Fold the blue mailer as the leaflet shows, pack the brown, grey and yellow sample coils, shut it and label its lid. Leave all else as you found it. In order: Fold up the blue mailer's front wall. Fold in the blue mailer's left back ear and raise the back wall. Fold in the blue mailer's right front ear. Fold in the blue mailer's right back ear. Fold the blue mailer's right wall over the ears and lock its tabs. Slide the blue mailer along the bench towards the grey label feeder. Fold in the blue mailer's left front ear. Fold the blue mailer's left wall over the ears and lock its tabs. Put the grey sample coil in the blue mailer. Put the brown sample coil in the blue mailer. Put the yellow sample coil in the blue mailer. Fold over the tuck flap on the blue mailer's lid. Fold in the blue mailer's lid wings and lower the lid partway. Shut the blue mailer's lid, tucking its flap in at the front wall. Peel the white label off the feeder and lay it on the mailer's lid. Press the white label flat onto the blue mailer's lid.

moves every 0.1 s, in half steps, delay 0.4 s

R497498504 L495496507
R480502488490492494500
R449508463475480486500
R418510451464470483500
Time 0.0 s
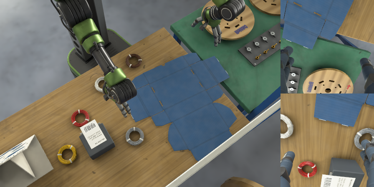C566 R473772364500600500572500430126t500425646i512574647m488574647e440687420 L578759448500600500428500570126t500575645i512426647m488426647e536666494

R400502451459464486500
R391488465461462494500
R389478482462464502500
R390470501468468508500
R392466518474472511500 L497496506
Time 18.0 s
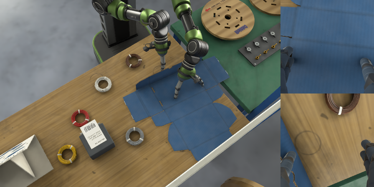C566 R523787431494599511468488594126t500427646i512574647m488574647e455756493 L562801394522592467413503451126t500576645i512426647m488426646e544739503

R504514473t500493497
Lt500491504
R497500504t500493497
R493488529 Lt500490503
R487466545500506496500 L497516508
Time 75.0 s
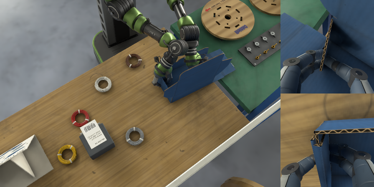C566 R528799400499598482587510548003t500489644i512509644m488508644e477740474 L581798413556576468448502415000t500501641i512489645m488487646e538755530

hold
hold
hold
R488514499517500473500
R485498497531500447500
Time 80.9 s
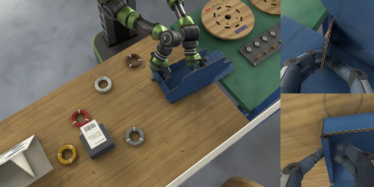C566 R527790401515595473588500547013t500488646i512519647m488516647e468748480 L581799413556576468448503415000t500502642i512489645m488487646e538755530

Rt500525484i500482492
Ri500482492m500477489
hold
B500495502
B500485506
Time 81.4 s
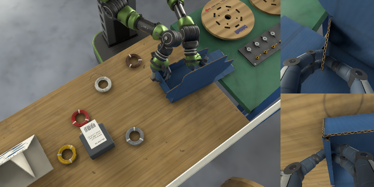C566 R527790401514595472588500547003t500492643i512513644m488513645e468748480 L581799413556576468448502415000t500502642i512489645m488488646e538755530

B499474511
B499464515
B499455518
B499447522
B499442524
B500438526
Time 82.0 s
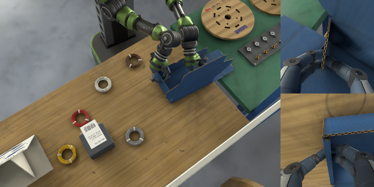C566 R525790400515595473587501549003t500492643i512513644m488513645e464748477 L579799412557576469449502414000t500502642i512489645m488488646e533755528

B500435527
B499434528
B499435528
B500437527
B500441525
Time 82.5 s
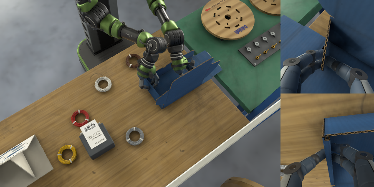C566 R510790389518595474582500557003t500492643i512513644m488513645e440748459 L562799407559576474458502409000t500502642i512489645m488488646e503755517

B499447522
B499454519
B499462516
Rt500524486 B500472512
B500482507
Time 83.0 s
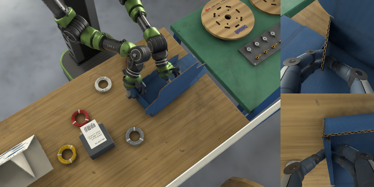C566 R495790377520595476576500565003t500492643i512513644m488513645e420748441 L546799400562576481467502405000t500502642i512489645m488488646e477755505

B500493503
hold
hold
hold
hold
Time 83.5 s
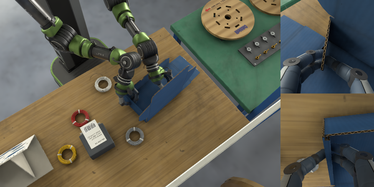C566 R489790371521595477573500568003t500492643i512512644m488513645e413748432 L538799396563576484472503404000t500502642i512489645m488488646e466755499

hold
hold
hold
hold
Lt500483490i500515493m500520490
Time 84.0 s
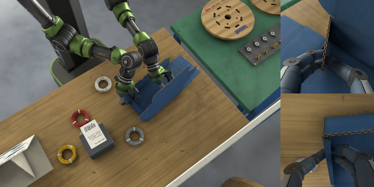C566 R490790372521595477573500568003t500492643i512512644m488513645e413748433 L539799397563576483472502404000t500502642i512489645m488488646e467755499

Lt500493497i500506498m500508497
Lt500501500i500499500m500499500
Lt500502500i500498500m500498500
Lt500503500i500497500m500497500
Lt500504500i500497500m500497500
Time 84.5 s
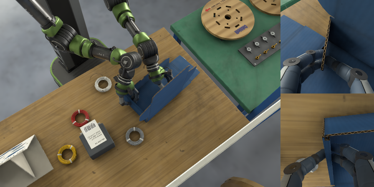C566 R490790371521595477573500568003t500492643i512512644m488513645e413748433 L539799397563576483472502404000t500503642i512487646m488486646e467755499

Lt500512502i500494500m500494500
Lt500513502i500494500
Rt500523487i500481491m500476488 Lt500511502i500497500m500496500
Li500500501
Lt500503501
Li500501500
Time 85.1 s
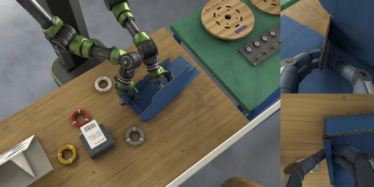C566 R490790371521595477573500568003t500492643i512513644m488513645e413748433 L539799397563576483472502404016t500514644i512481646m488480646e467755499

L499492503
L499460507500502500500
L499420516500506500500
L501394529500522500500
L504388538500542500500
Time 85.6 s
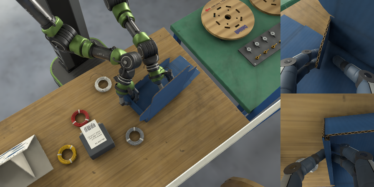C566 R490790371521595477573500568003t500492644i512512644m488512645e413748433 L539799397563576483472502404023t500520645i512481647m488478646e467755499

L506390546500558500500
L506394546500564500500m500502500
L504424534499548498500m500503500
L502460517499526498500
hold
